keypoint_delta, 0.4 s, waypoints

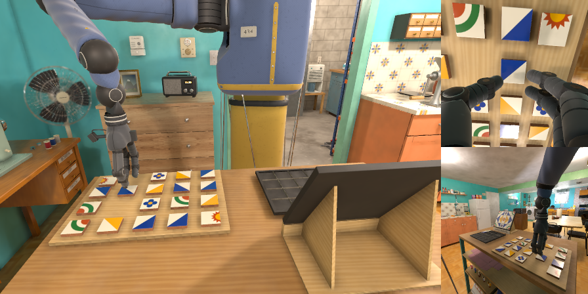R -305 377 663, 1 100 -1, -9 1 100, 38, tips 0 -31 177, 15 29 178, -15 30 178. Camera 1296, -1 39 92, 100 2 0

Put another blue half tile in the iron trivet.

R495504500499499496498500505t500500500i500500500m500500500
